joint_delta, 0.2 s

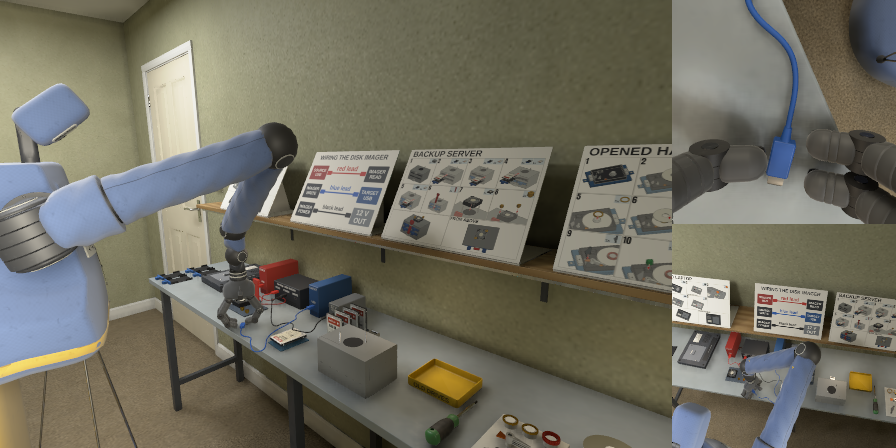R joints 110 4 -127 117 -48 2 33, 574 96 10, 1 4 -100, -96 26 0, 25, tips 0 -23 157, 15 24 159, -15 25 159. Torso joints 622. Base. Camera 244 -1241 621, 47 86 -18, 88 -48 -3

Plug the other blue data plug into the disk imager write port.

R498501500499500498504504t500496502i500501501m500500500 B500500500
